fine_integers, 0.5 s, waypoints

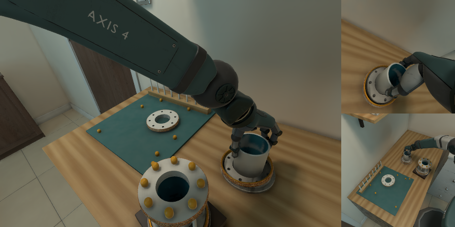R 711 -217 91, 0 0 -100, 94 -33 0, 72, tips 15 5 125, 21 94 127, 4 90 125. Base. Camera 403 -362 425, 44 70 -57, 79 -61 -13
71059,-21712,9111,25641,18119,-31,7222,1519,496,12474,2066,9387,12710,407,9048,12523,0,0,0

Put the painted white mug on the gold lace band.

70925,-21247,12332,25563,18234,-37,9600,1521,-2337,11773,2074,12722,10872,394,11853,11730,9,0,-1
